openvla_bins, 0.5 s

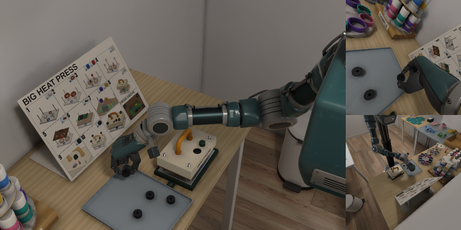R -140 168 1252, 0 74 67, -100 3 -4, 10, tips 15 30 124, 16 65 125, 6 44 64, -10 41 57, -22 41 52. Base. Camera 1024, -1 -75 -66

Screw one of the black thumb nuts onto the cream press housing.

191 75 119 128 176 171 0 128 128 128 128 128 128 128 129 127 127 129 126 128 128 128 128 128 128
